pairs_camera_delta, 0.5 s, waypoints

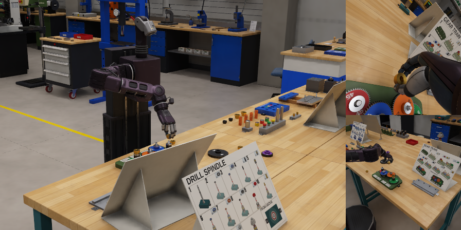R -16 91 2029, -2 96 29, 52 26 -82, 22, tips 12 22 104, 20 56 105, 6 56 105, -9 36 47, -18 35 43. Base. Camera 1671, 2 -96 -29

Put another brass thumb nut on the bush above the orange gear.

position x=-82 y=+26 z=-22 rotation rx=-0.1 ry=+5.0 rz=+1.8 grip=-15 thumb thumb_x=+1 thumb_y=+12 thumb_z=-3 index index_x=-1 index_y=-5 index_z=-1 middle middle_x=+0 middle_y=-6 middle_z=-2 ring ring_x=+0 ring_y=-1 ring_z=+0 little little_x=+0 little_y=+0 little_z=+0 | base forward=+0 left=+0 turn_left=+0.0
